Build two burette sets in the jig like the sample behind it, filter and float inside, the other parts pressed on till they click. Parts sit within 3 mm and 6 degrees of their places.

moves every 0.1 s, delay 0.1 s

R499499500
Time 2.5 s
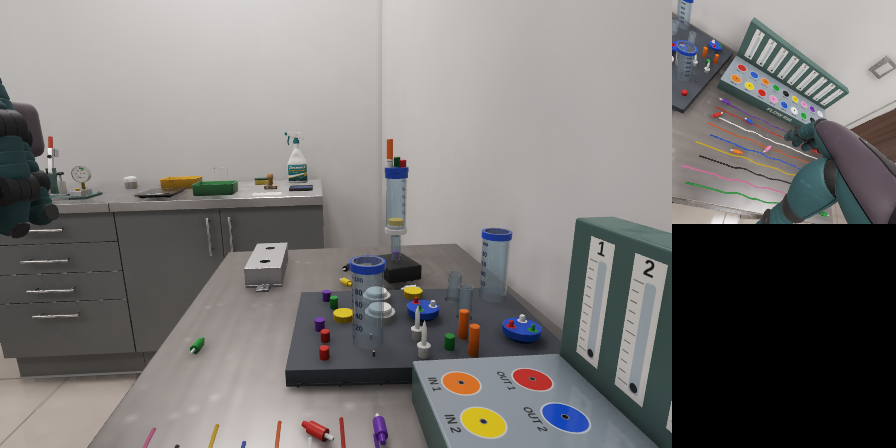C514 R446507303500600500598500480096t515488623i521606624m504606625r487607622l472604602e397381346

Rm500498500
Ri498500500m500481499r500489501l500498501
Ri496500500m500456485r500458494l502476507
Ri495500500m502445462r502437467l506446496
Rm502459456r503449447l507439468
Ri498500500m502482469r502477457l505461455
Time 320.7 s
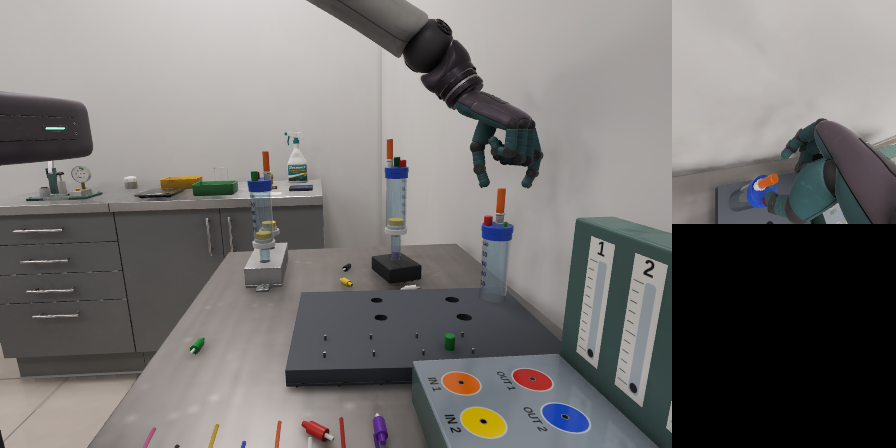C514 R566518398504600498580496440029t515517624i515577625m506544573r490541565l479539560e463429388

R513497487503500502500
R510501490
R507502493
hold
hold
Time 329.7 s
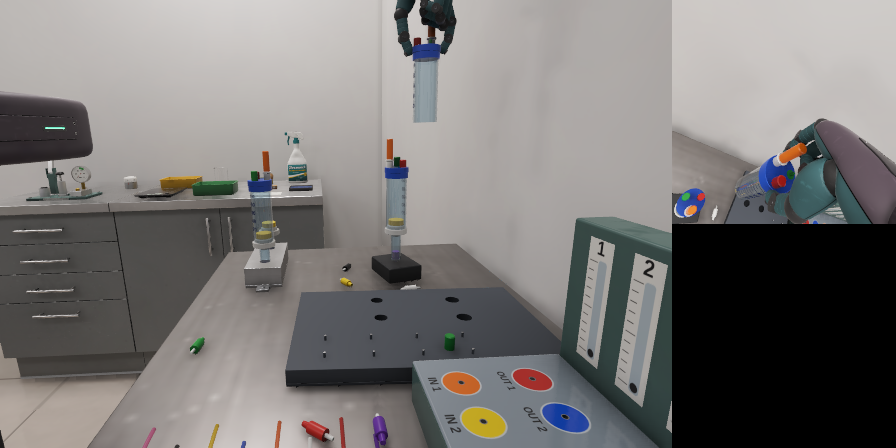C514 R538466424502600500599498487026t515519624i515574625m506545563r490542556l478542551e437390378

R438502538500506500500
R437505536500506500500
R437508535500506501500e476491514
R437511532500507501500e479494513
R436514531500507501500e481495513
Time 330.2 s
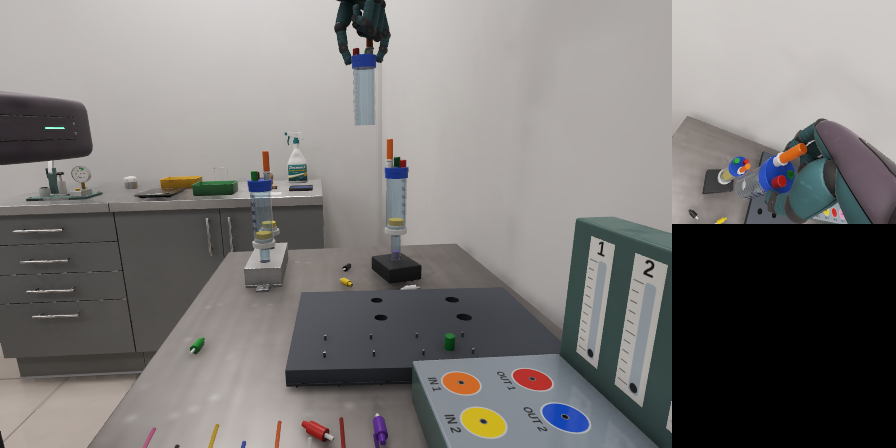C514 R513467439502600500598498478026t515519624i515574625m506545563r490542556l478542551e424385384

R436517528500506500500
R436521526500506500500
R437526522499506500500
R439532518499507500500
R444540512500507500500
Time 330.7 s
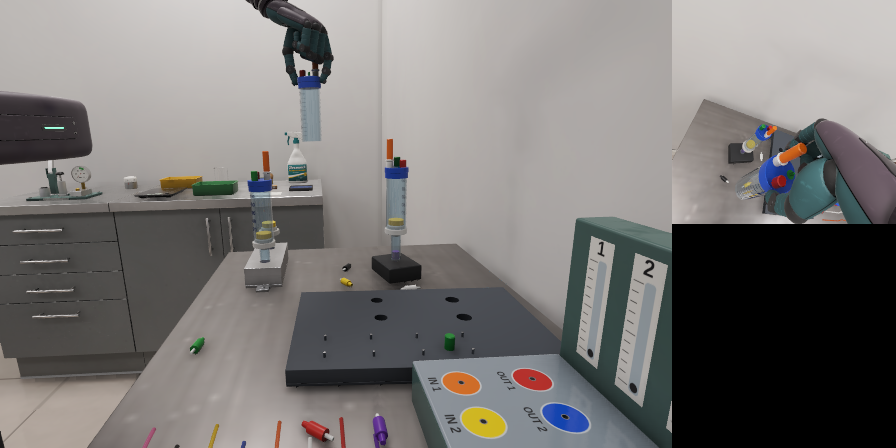C514 R488475450502600500595498470026t515519624i515574625m506545563r490542556l478542551e416383390

R451548507500506500500
R461555501500506501500
R471558498500506501500
R481556497500505500500
R489550496500505500500
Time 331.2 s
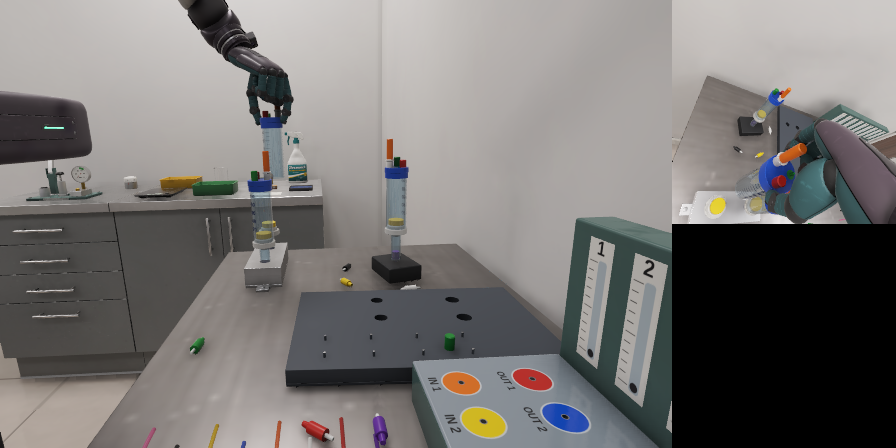C514 R469494453501600500592498461026t515519624i515574625m506545563r490542556l478542551e414386399

R494541496
R497533497500503500500
R498523498
hold
R499505499
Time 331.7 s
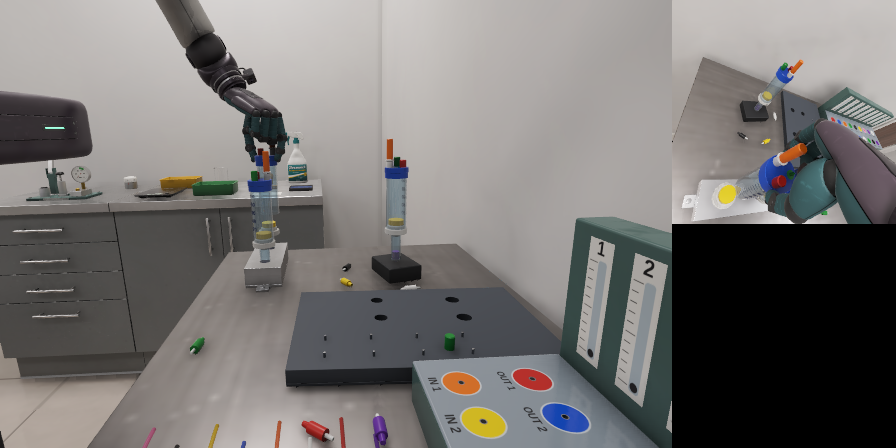C514 R467511452501600499590498456026t515519624i515574625m506545563r490542556l478542551e417393408

hold
hold
hold
R497500506501500500500
R495501513501501500500e504506506
R494504516
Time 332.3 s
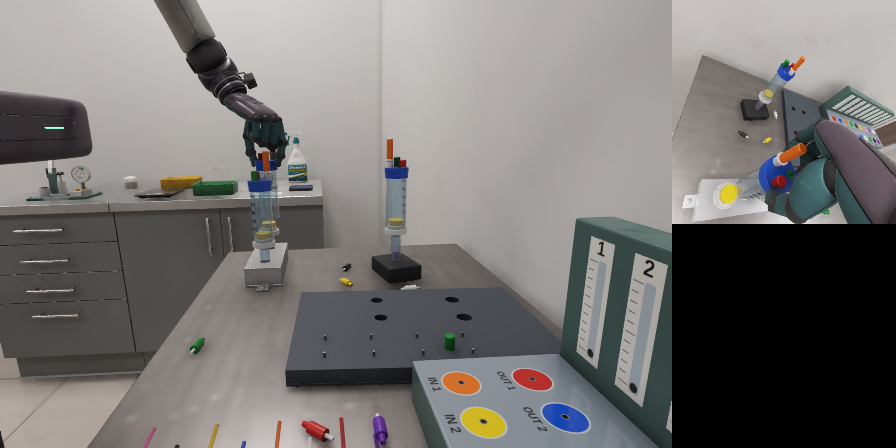C514 R467512453502600500590498456026t515519624i515574625m506545563r490542556l478542551e417394409

R494507515501501500500
R496508510
R497509505
R498509501
R499509500
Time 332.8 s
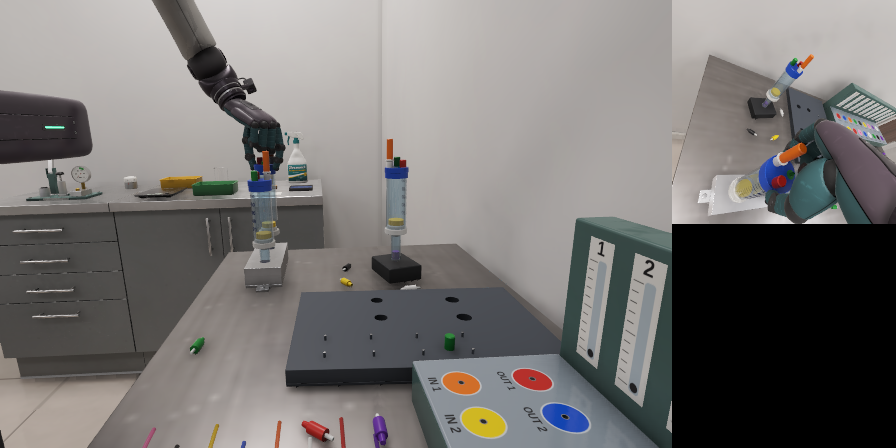C514 R465515458501600501589499455026t515519624i515574625m506545563r490542556l478542551e418397412

R499511499
R499512499
R499509499
hold
hold
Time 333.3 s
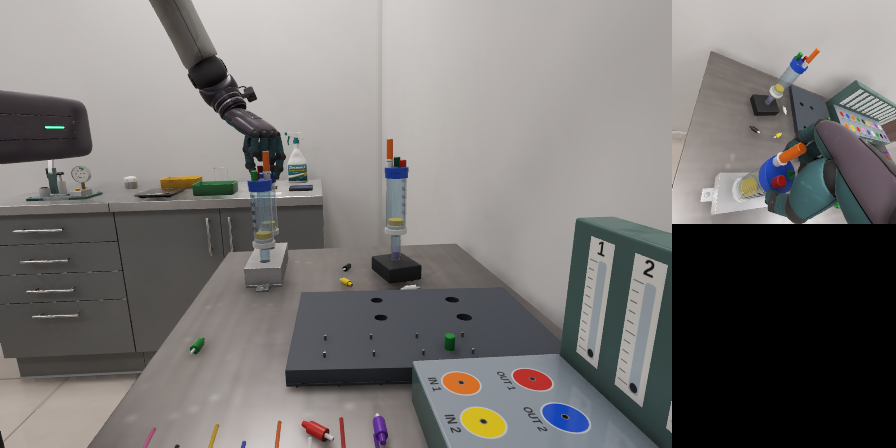C514 R465520458501600501589499455026t515519624i515574625m506545563r490542556l478542551e419400415

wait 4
R500500498
hold
hold
R499500499
hold
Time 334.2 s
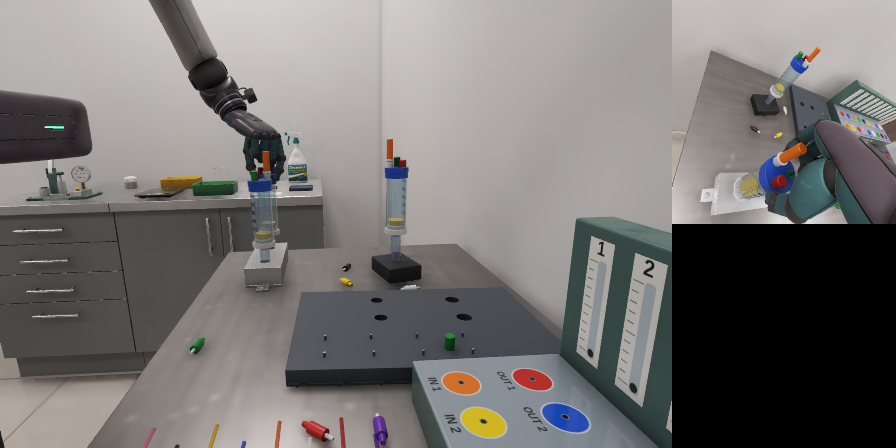C514 R465520458501600501589499455026t515519624i515574625m506545563r490542556l478542551e419400415

hold
Rt500508499i501492499
Rt501500500i500499500
Rt500498500i500502500
Rt500496500i500504500
Rt500494500i500507500m500499503r500499502l500499501
Ri500506500m500499506r500497503l501497503
Rm500498507r500499506l500499504
Rm500500506r500499504l500499503
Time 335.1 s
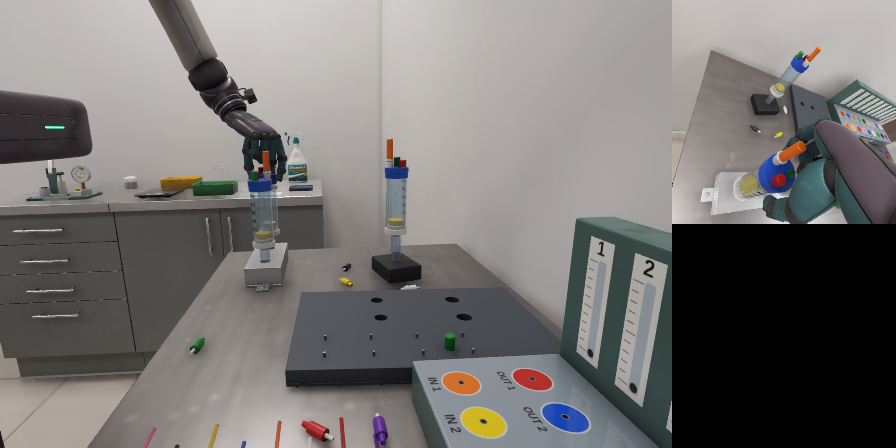C514 R465520458501600501589499455036t515512624i515582625m506544567r490540558l478540553e419400415

R499495499m500500505r500500503l501499506
R499488499r500500502
R499482499m500500502r500500502
R499479499m500500501r500500502
R499481499500496500500r500500502
